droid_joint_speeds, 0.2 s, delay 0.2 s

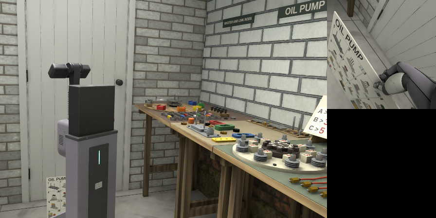R joints 95 61 31 109 -145 -38 109, 383 -268 357, -25 16 -96, 87 -39 -29, 0, tips 13 33 104, 17 44 106, 4 43 104, -11 40 102. Torso joints 429. Base. Camera -1256 923 1203, 59 -79 -16, -79 -61 6

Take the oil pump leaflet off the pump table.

[-0.19, -0.10, 0.07, -0.18, -0.10, 0.07, 0.11, 1.00, 0.000, 0.000, 0.000, 0.000, 0.000, 0.000, 0.000, 0.000, 0.000, 0.000, 0.000, 0.000, 0.000, 0.000, 0.000, 0.00]
